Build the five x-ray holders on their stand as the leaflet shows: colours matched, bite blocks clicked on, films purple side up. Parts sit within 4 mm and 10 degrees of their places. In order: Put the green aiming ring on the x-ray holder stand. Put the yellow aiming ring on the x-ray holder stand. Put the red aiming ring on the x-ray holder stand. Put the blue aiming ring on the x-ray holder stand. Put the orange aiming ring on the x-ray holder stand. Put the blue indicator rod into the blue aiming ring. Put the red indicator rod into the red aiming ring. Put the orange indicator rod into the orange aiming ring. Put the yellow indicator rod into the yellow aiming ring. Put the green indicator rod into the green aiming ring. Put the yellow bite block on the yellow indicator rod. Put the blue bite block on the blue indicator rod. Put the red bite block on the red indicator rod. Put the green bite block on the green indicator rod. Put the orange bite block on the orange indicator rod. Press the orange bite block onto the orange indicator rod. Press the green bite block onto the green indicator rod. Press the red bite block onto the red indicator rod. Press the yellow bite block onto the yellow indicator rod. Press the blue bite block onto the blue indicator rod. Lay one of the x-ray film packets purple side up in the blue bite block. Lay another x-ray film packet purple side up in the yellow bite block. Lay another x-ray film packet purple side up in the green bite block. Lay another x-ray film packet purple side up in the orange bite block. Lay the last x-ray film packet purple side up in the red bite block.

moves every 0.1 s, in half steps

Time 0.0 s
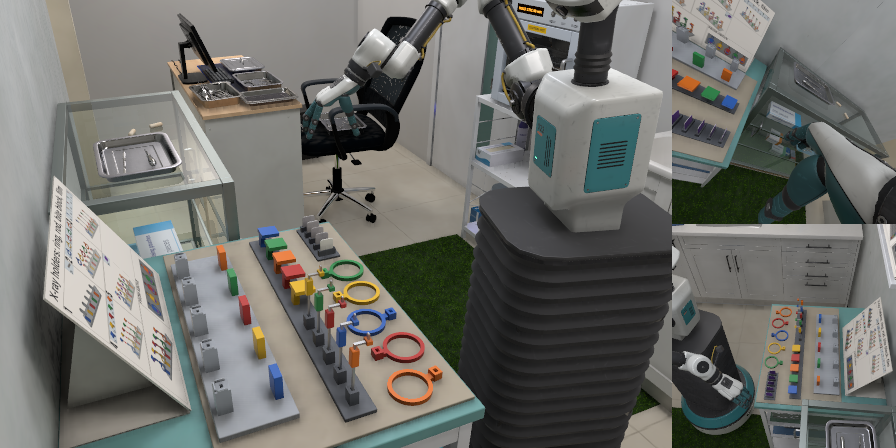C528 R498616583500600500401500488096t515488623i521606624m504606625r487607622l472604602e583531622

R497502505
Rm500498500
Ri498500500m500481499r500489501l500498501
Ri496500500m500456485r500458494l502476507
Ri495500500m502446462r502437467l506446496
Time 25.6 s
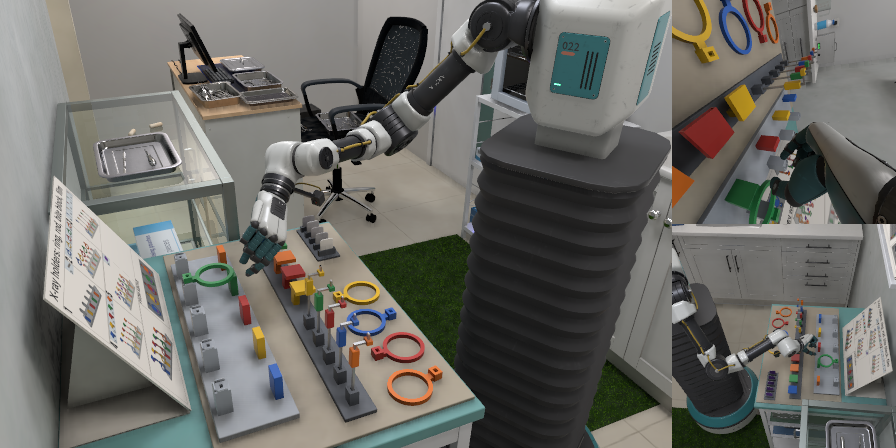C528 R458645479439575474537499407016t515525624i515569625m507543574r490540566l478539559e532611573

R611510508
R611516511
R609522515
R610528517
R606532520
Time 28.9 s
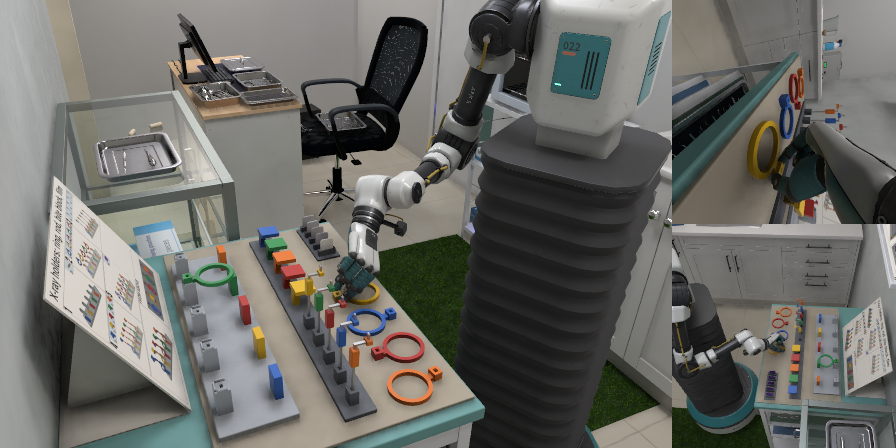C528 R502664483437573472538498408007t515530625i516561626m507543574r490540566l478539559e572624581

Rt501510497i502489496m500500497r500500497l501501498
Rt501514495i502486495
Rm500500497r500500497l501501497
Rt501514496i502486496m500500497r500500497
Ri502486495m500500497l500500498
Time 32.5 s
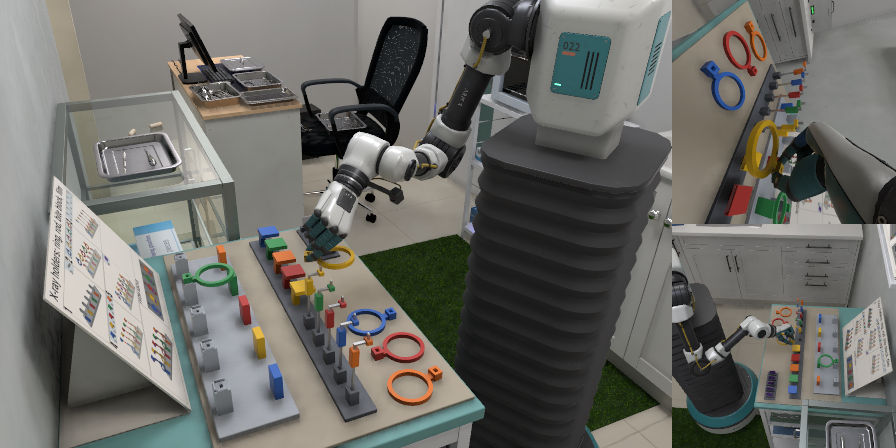C528 R488640482436576494506498400005t516532624i516560626m507545563r490543556l478542551e561626572

hold
hold
B500500501
B497500509
B493499525
B488499542
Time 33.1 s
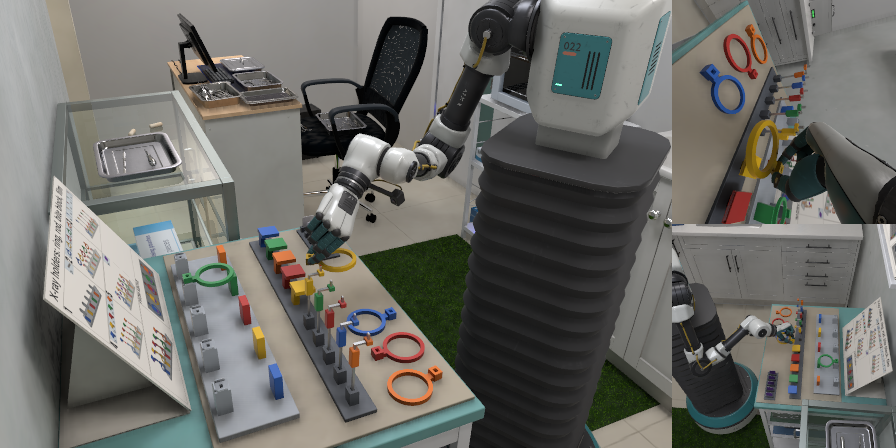C528 R490641479436576492509498400005t516532624i516560626m507545563r490543556l478542551e560625572

B484499556
R497500508 B481498566
B481498569
B482498566
B484498558
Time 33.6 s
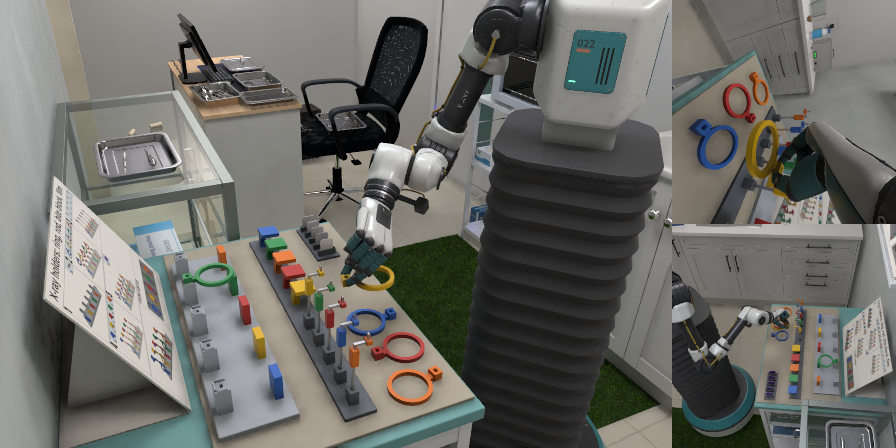C528 R508640460439576478531498405005t516532624i516560626m507545563r490543556l478542551e556625565

B487498545
B492499527
B496499510
hold
hold
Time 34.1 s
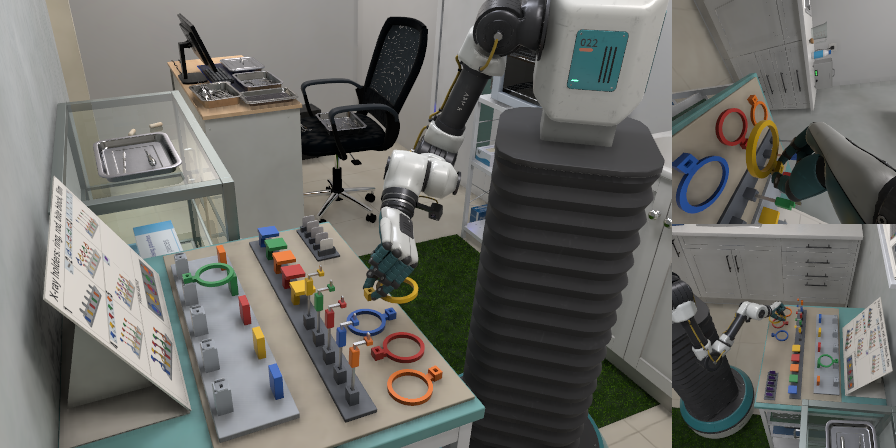C528 R516640452441576473540498408005t516532624i516560626m507545563r490543556l478542551e555626562

hold
hold
hold
hold
hold
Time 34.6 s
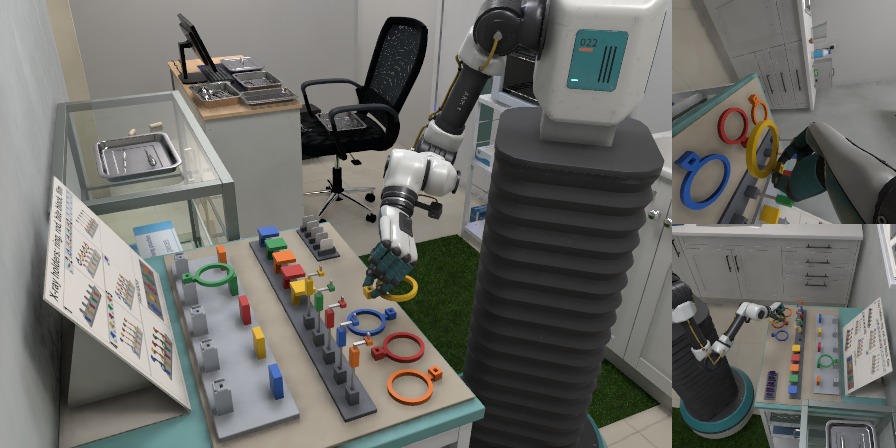C528 R516640453441576473540498408005t516532624i516560626m507545563r490543556l478542551e555626563

R487488501
R475470498
R453448492
R434436489
R414432483
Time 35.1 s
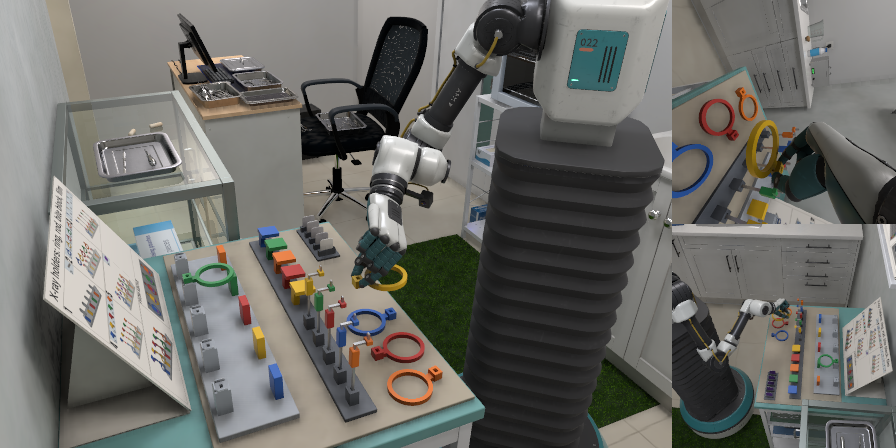C528 R509631450441576473540498408005t516532624i516560626m507545563r490543556l478542551e542621561

R403438481
R396452477
R390468475
R388492472
R389512473
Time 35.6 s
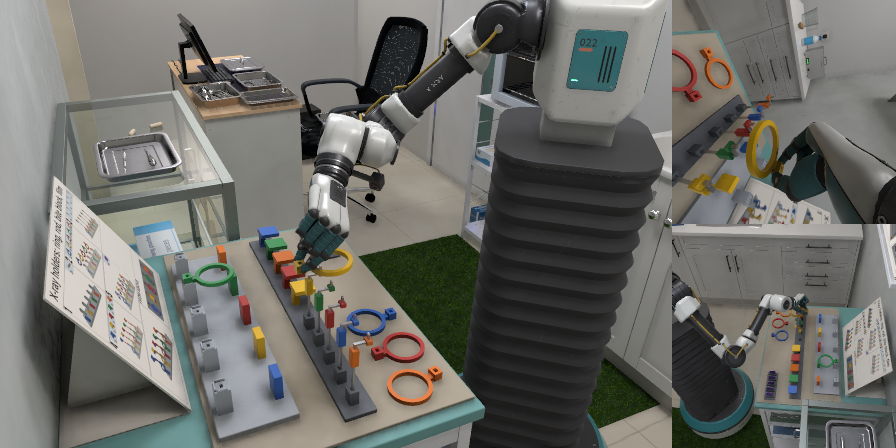C528 R485621443442577473540498408005t516532624i516560626m507545563r490543556l478542551e521606554

R394534473
R398550474
R406566476
R415574477
R423582480
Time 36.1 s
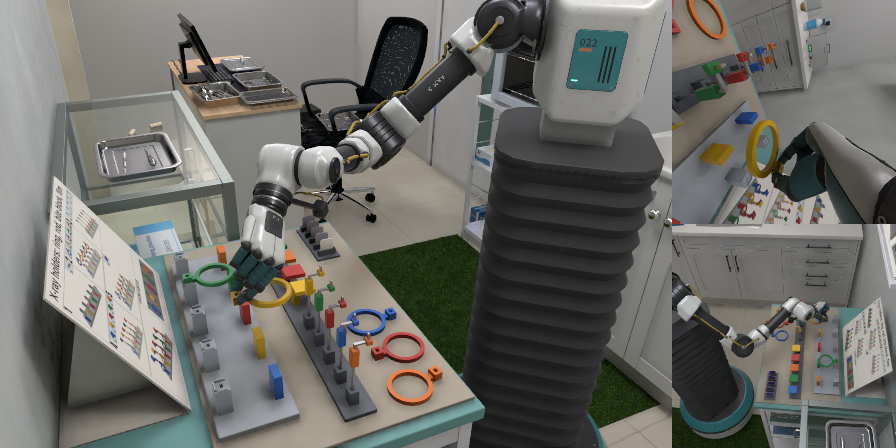C528 R460632435442577473539498408005t516532624i516560626m507545563r490543556l478542551e521605538

R436580481
R454566487
R472546492
R487528499
hold
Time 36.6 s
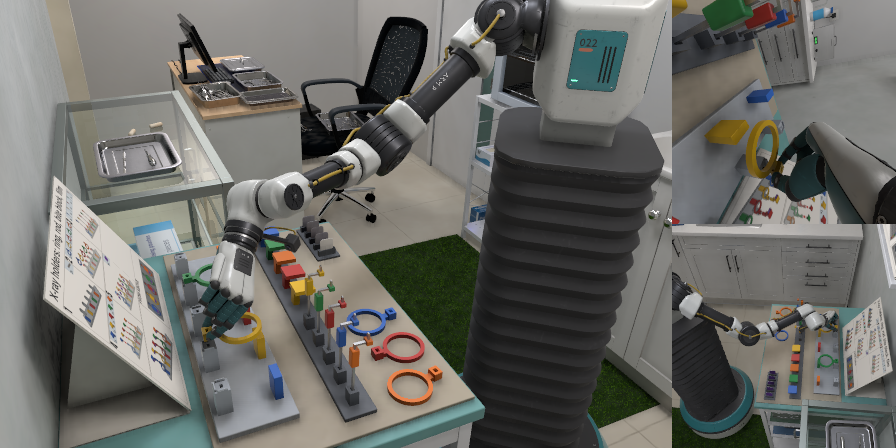C528 R449645432442576473540497408005t516532624i516560626m507545563r490543556l478542551e522602524

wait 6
R500502504
hold
hold
hold
hold
R500502504
hold
hold
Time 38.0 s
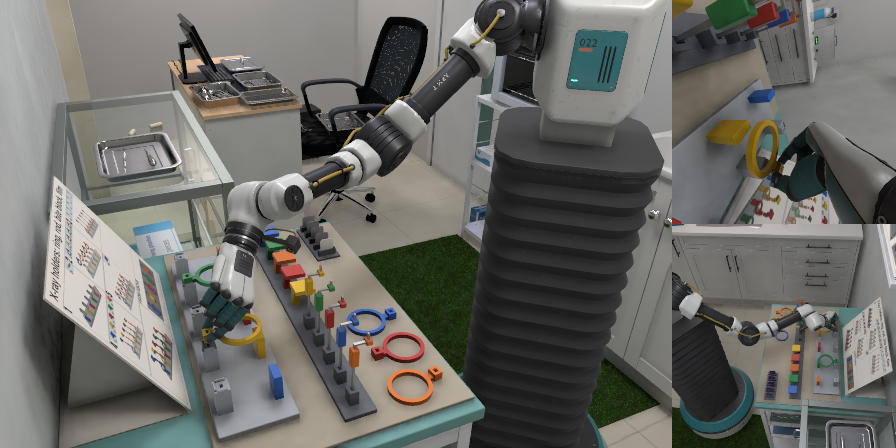C528 R449646432441576473540498408005t516532624i516560626m507545563r490543556l478542551e522602524

R499508509499498502500
R499514509496496502500
R499518509496496502500
R496518507
R495516504500498500500
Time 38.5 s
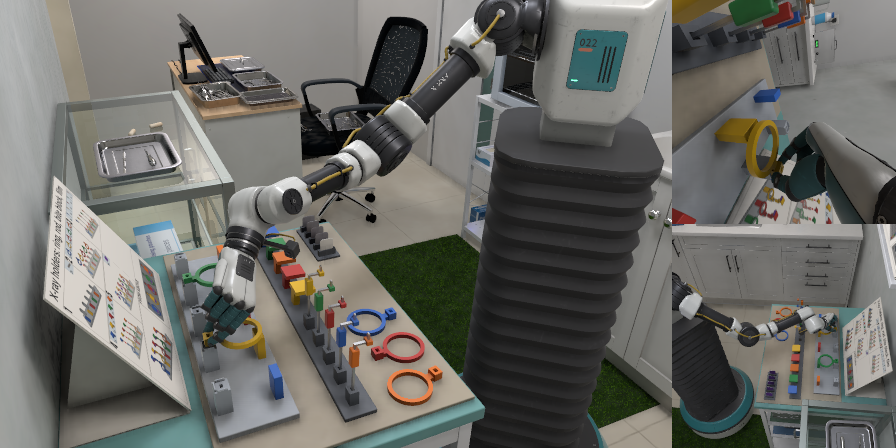C528 R449649432441575470542497409005t516532624i516560626m507545563r490543556l478542551e522602525

R494512501
hold
hold
R497502505
R497502505
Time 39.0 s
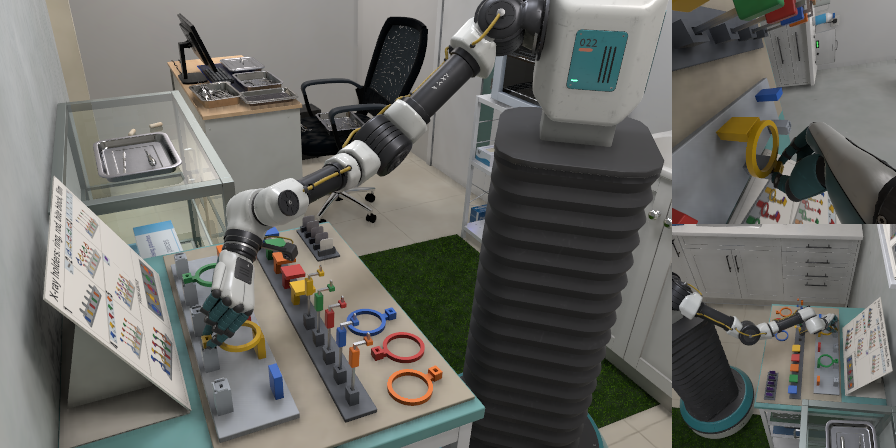C528 R449649432441575470542497409005t516532624i516560626m507545563r490543556l478542551e522602524

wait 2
Rt500507498i501493498
Rt500501500i500499500
Rt500498500i500502500
Rt500496500i499504500
Rt500493500i499509499m500500502r500499502l500499501
Rm500499505r500496504l501497503
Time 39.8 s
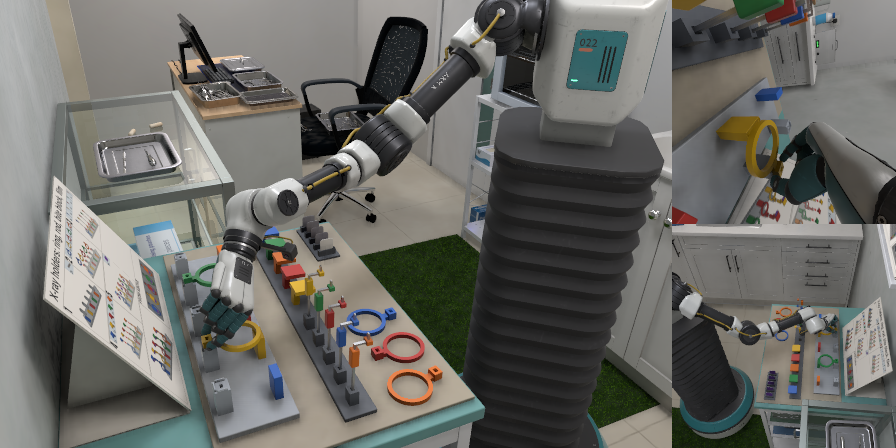C528 R448649432441575470542497409015t515526625i515567626m507544564r490542557l478541552e522602524

Rt500498500i500504500m500499504r500499505l501498505
Rt500501500m499499507r500499503l501499503
Ri501499500r500501504l500500502
Rm499500505l500500502
Ri500499500m500500502r500501503
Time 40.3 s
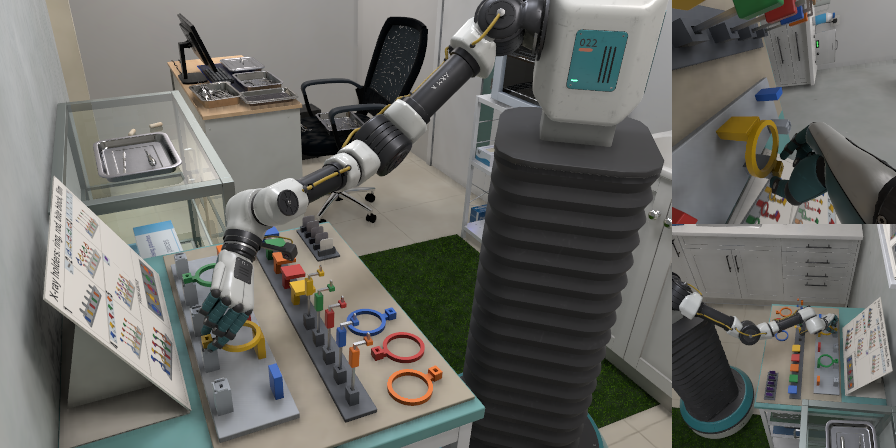C528 R448649432441575470542497409015t516526625i516569626m506543573r490541563l478539557e522602524

Rm500501502r500500502l501500502
hold
R500500504r500499501l500500502
R503484507r500499501
R511466509t500499500i500501500l500500501
R536450514501500498500
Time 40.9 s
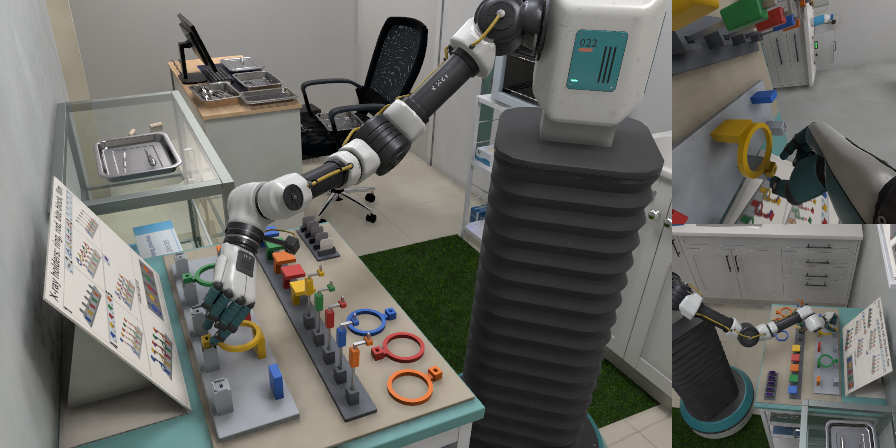C528 R450645432441575470542497409016t515525625i515569626m506544574r490540566l478539559e521602526

R563444516500502496500r500500501
R587444520503502492500
R598446522503502492500
R602448522504502493500
R604454523505502492500
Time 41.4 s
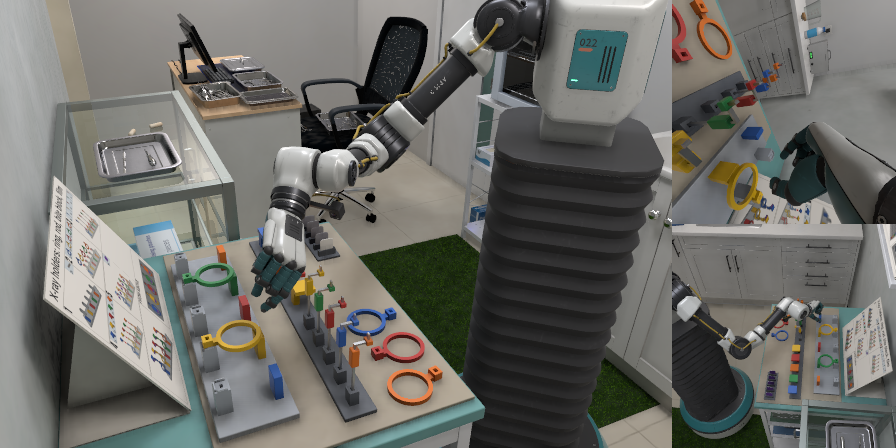C528 R471632436444578472541497409017t515525625i515570626m506544574r490540566l478539559e523608542

R605460524504502490500
R607470525504502490500
R612484526503502492500
R612500526504502490500
R608524523505502492500
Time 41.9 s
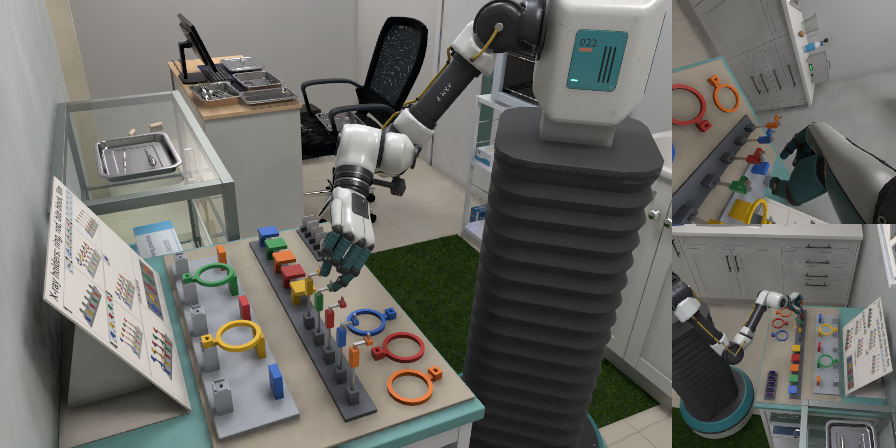C528 R501626441450583476540497408017t515525625i515570626m506544574r490540566l478539559e531615549

R600546518505502492500
R586572514505502492500
R572590510503502492500
R552600507503502492500
R537598505504502493500
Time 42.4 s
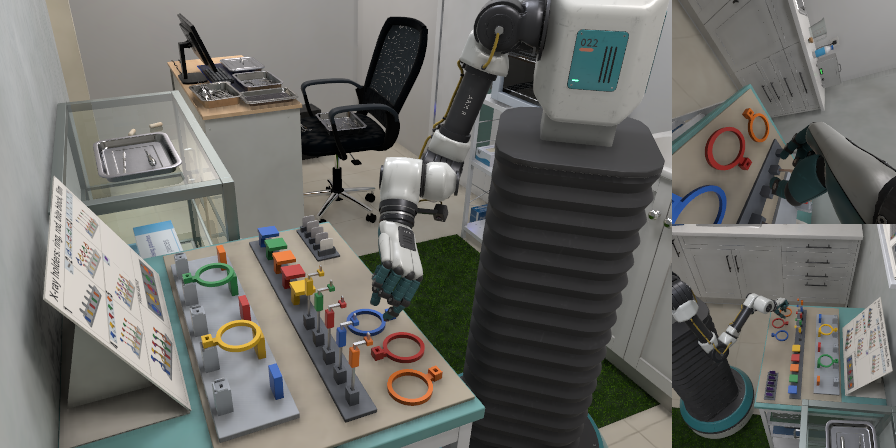C528 R521645443455587480538498408017t515525625i515570626m506544574r490540566l478539559e556627547

R521580504503502495500
R512558503
R505530503
R500512504
hold
hold
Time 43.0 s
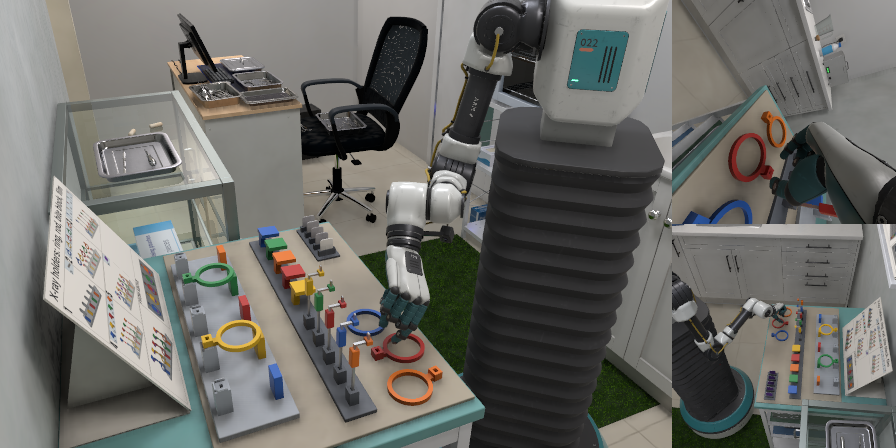C528 R524655443456588481538499407017t515525625i515570626m506544574r490540566l478539559e563629548

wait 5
R496502502
hold
hold
hold
R488512500
R482524495
R475534494497498501500
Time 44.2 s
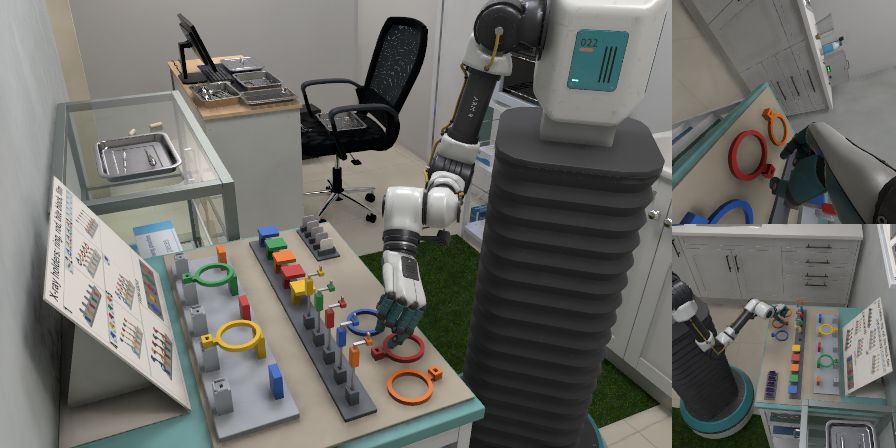C528 R522658442456588481538499407017t515525625i515570626m506544574r490540566l478539559e562629547

R477536495
R481534497
R487530499
R493520500499500502500
R498510503
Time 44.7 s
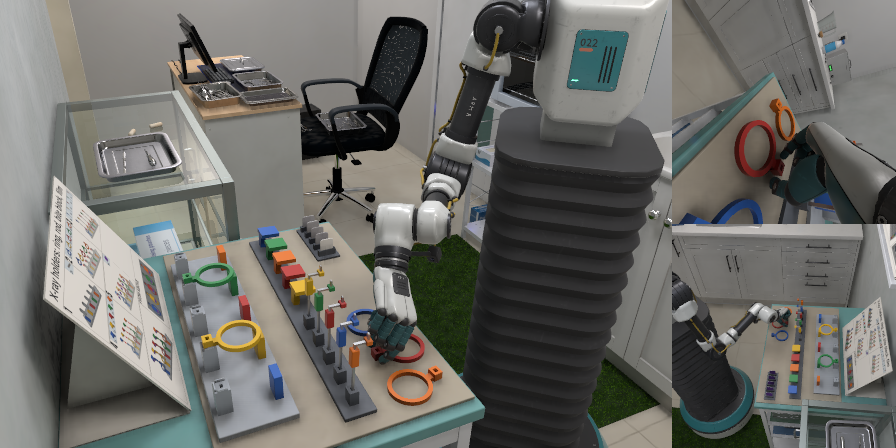C528 R518664441456587479538498408017t515525625i515570626m506544574r490540566l478539559e561629546

hold
Rt500506500i500493500
hold
Rt500505500i500493500
Rt499505500i500493500
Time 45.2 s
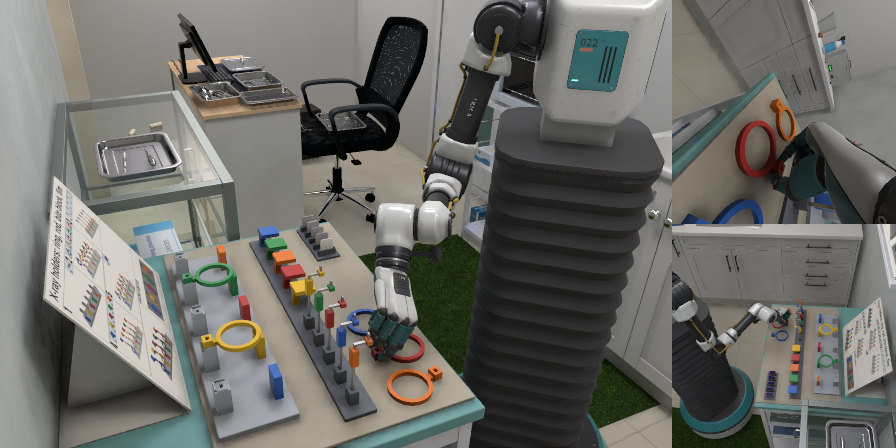C528 R519664441456587479538498408008t516530625i516563626m506544574r490540566l478539559e561629546

Rt499505500i500493500
Rt500501500i501496499
Rt501507498i502492497m500500499r500500499l500500499
Rt501512496i502487495m500500497r500500497l501500497
Rt502516494i502485494
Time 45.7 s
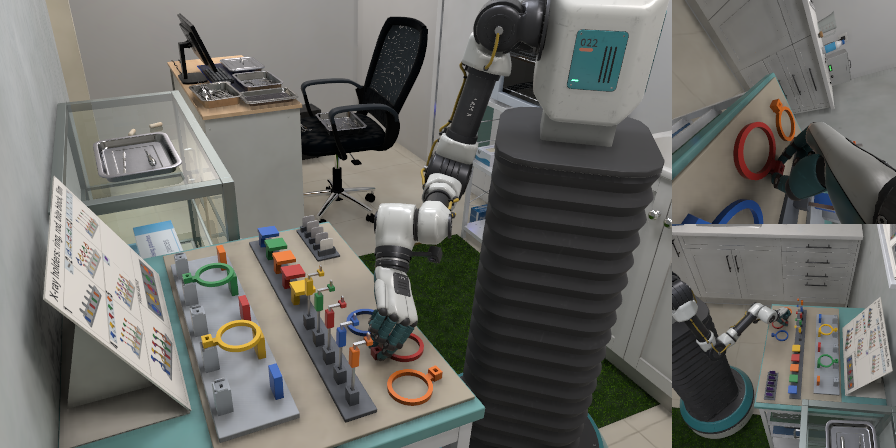C528 R519664441456587479538498408006t515531625i516559626m506544572r490540564l479539558e561629546

Ri502486495m500500497r500500497l501501497
Rt502517495i503485495m500500497r500500497l501501497
Rt502516496m500500497r500500497
R498500503m500500497r500500497l500500498
R501490506
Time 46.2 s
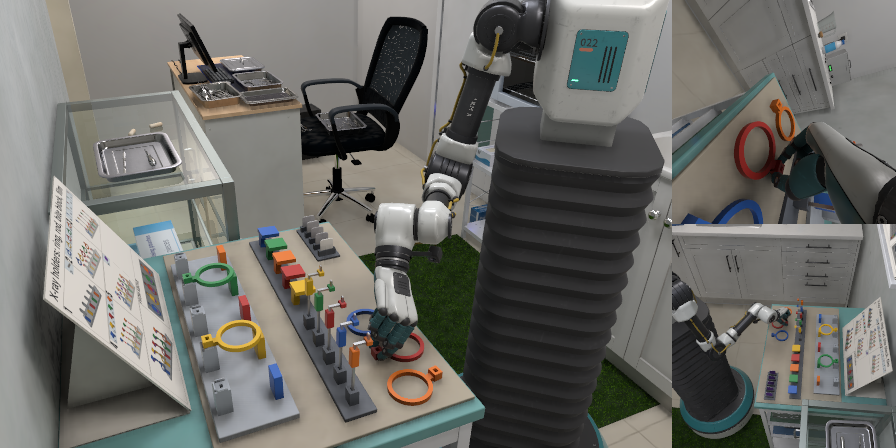C528 R519664441456587479538498408005t515532625i517560626m506544568r490540560l479540554e561629546

R505478508m500500497r500501497l500500498
R509466508
R509460508m500500497r500501498l500501499
R509464508
R506474509t502515495m500501497r499501499l500501499
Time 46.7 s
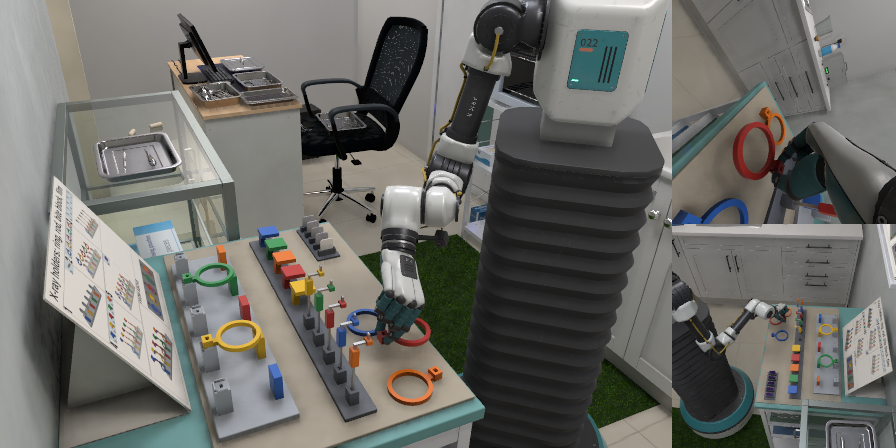C528 R521656442456587479539498408005t515532625i517560626m506544564r490541557l479541552e561629547

R503486507
hold
Rr500501499l500501500
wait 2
R492484505
R488464504
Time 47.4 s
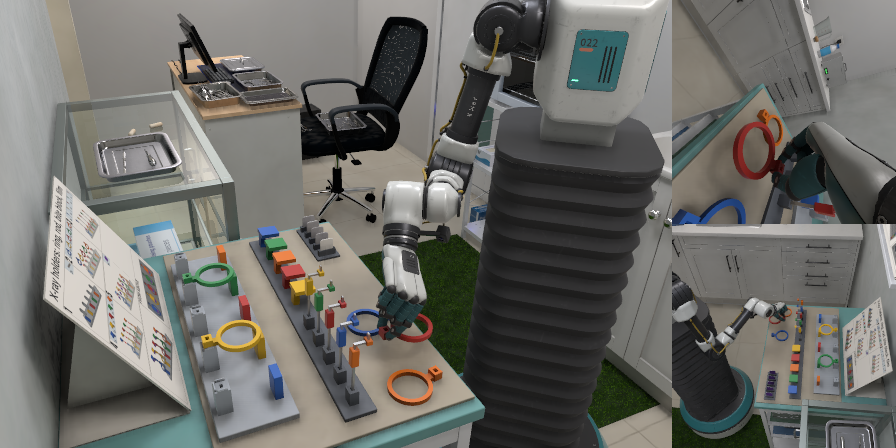C528 R522653442456587480538498408006t516532624i517560626m506545562r490543556l478542551e561629547

R476436508498502499500
R464418513499502497500
R443406519
R429406522
R414418528501502498500
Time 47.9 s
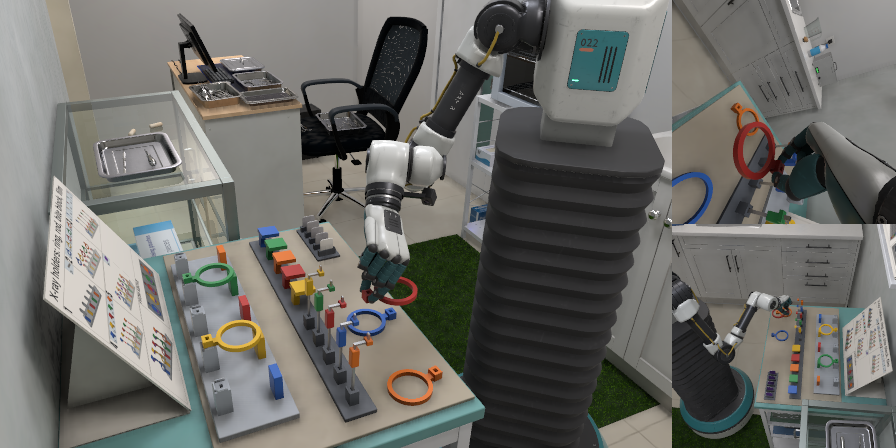C528 R512633444456588480538497408006t516532624i517560626m506545562r490543556l478542551e541621549

R404430532
R391444533498502499500
R385458536498502499500t503515495
R380478536
R382492534
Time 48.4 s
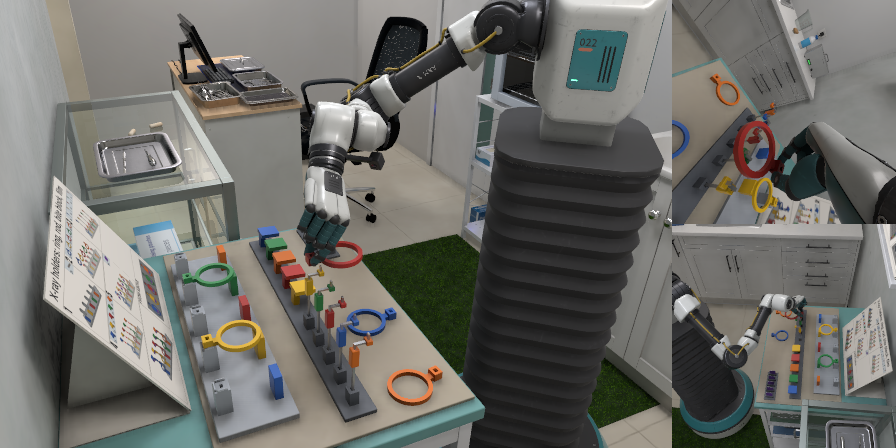C528 R491621449457588480537497407006t516532624i517560626m506545562r490543556l478542551e512593562

R381510531498502499500
R386524527
R390540520499500497500
R395552516
R400564512
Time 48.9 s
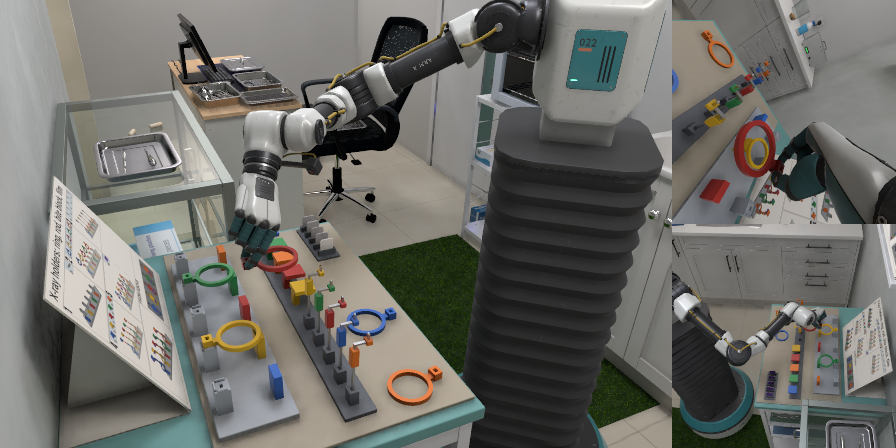C528 R463625454459589480536496407005t517532624i517560626m506545562r490543556l478542551e508589557

R404570513500502500500
R415574510
R426572508
R445560505500500500500
R464544505
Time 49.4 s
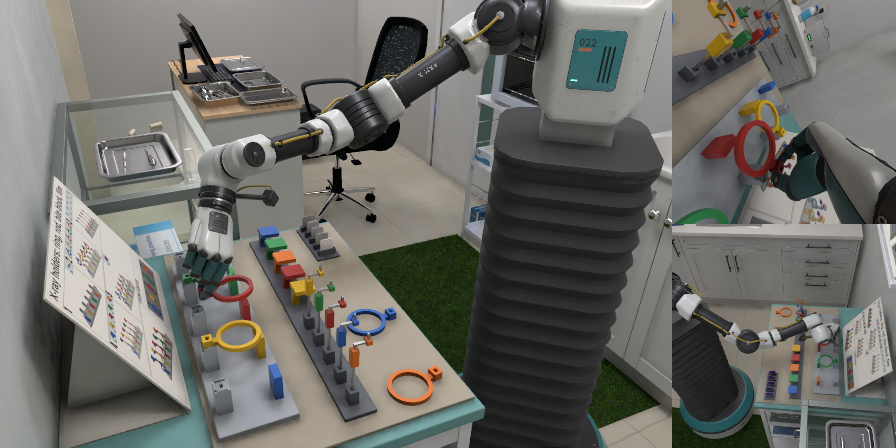C528 R441643455460589480535495407005t517532624i517560626m506545562r490543556l478542551e511593537

R481524504
R492512505
hold
hold
hold
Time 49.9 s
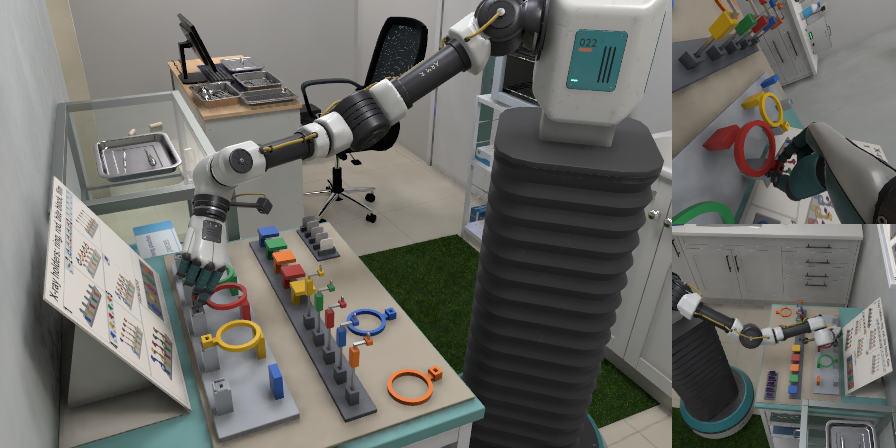C528 R439646455460589480535495407005t517532624i517560626m506545562r490543556l478542551e511591532

hold
hold
hold
hold
hold
hold
R501504506
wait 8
R500506504499498502500
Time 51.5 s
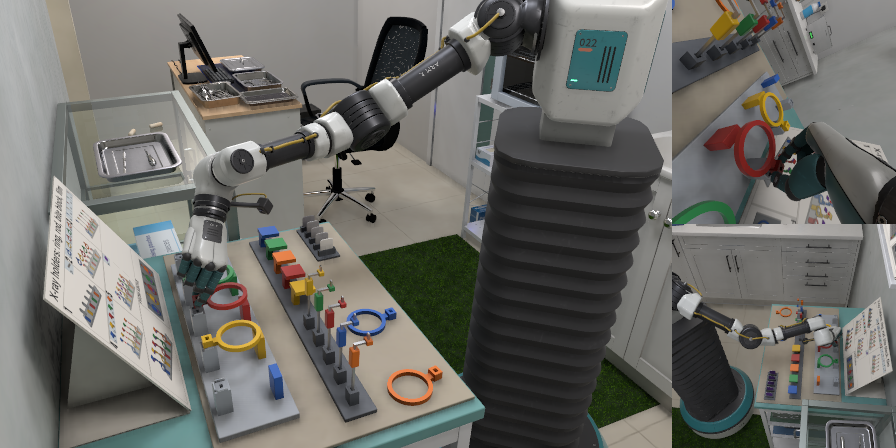C528 R439646455459589480535496406005t517532624i517560626m506545562r490543556l478542551e511592533

R500508504500494504500
R500512504500492504500
R500512504500494504500
R500516504499496502500
R498516503
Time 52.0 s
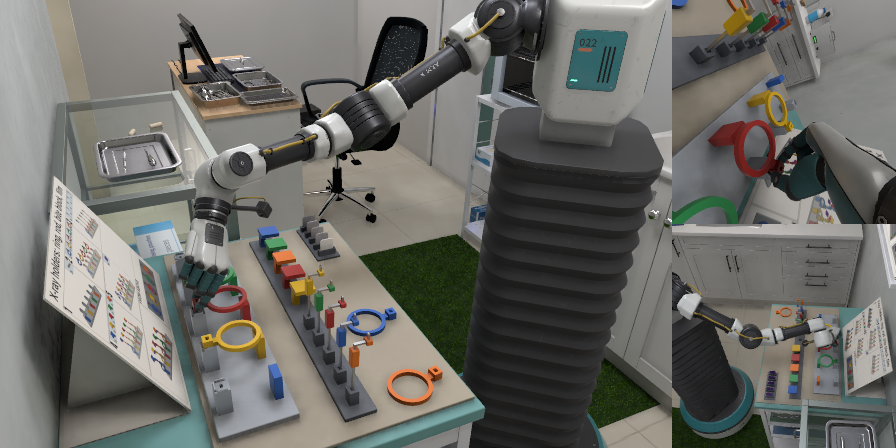C528 R439647455457588479539497408005t517532624i517560626m506545562r490543556l478542551e512592532

R496514502
R494510501
hold
hold
R498504503
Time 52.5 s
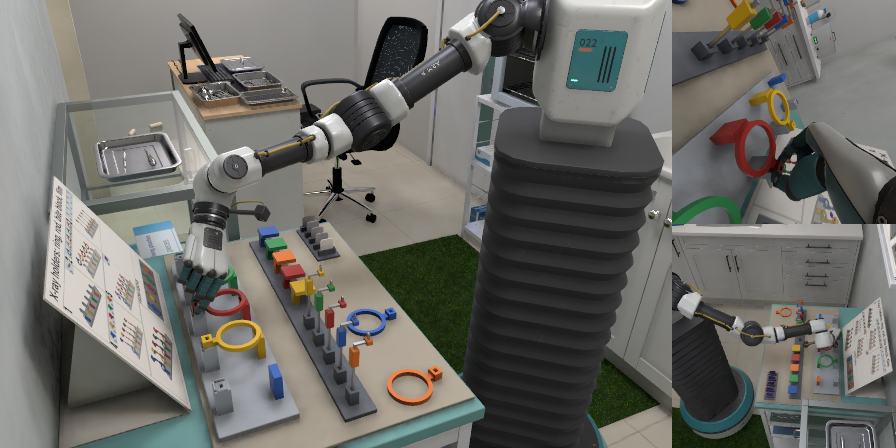C528 R438649455458588478540496408006t517532624i517560626m506545562r490543556l478542551e512591529

hold
hold
hold
Rt501508498i500492498
Rt499500500i500499500
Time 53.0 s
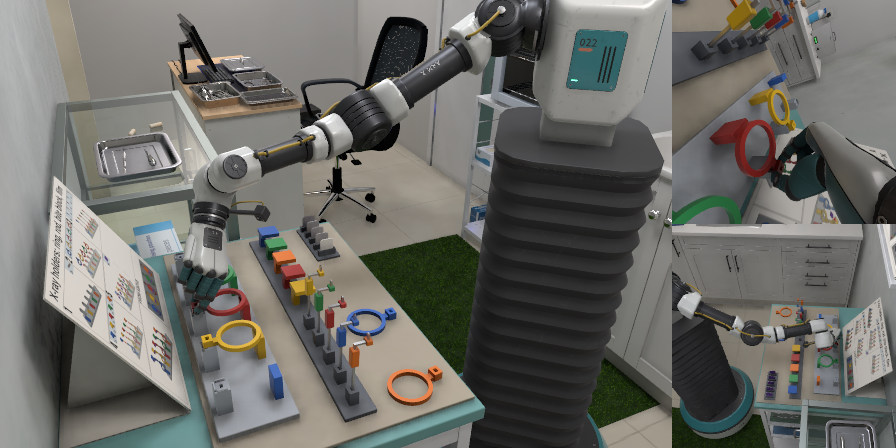C528 R438649455458588478540496408006t517532624i517560626m506545562r490543556l478542551e512590529

Rt500498500i500502500
Rt500496500i500504500
Rt500493500i500509499m500500502r500499502l500499501
Rt499494500i499507499m500497504r500498504l501498505
Rt499498500i499503500m500499506r500499503l500499503
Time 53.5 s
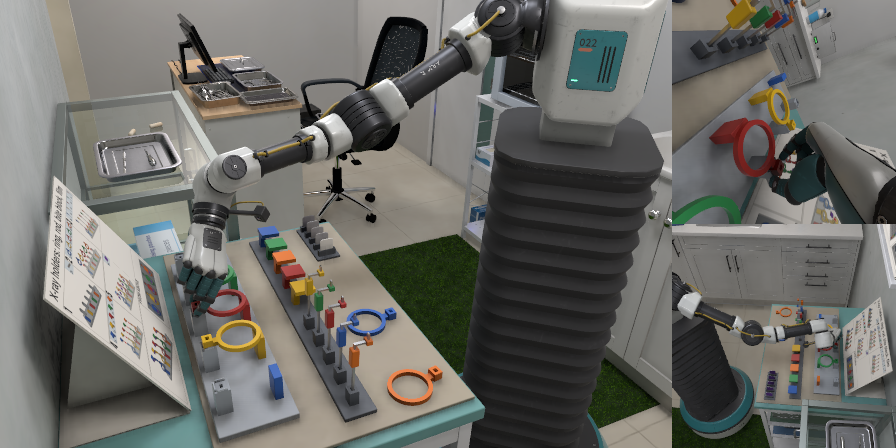C528 R438649455458588478540496408016t516525625i516568626m506544564r490542558l478541553e512590528

Ri499500500m500500506r500499506l501498503
Rt499501500m500500506l501498503
Rm500500505r500499505
Rm500499503r500500502
Rm500500502r500500502l500500501
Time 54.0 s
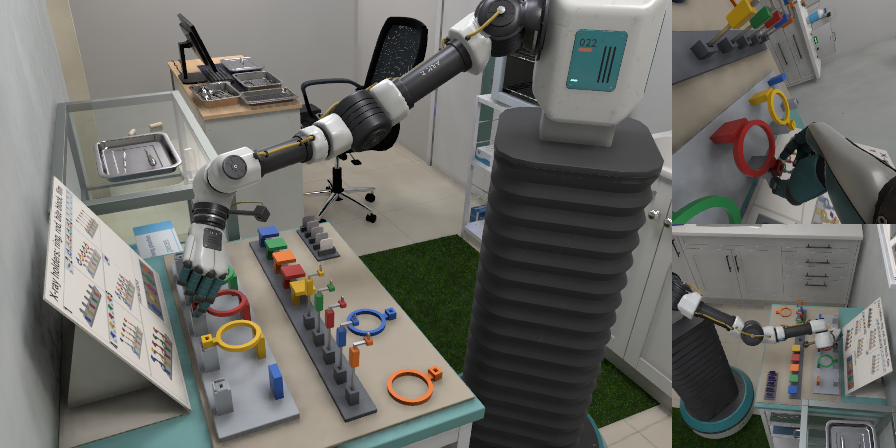C528 R438649455458588478540496408016t515525625i515568626m506543573r490540565l479538558e512590528

Rl500500501
R500500504
R503484507l500501501
R506468509500502500500t500495500i500505500
R511468512499512497500t500483500i500517500
R514478516496524495500t500472500i500528500
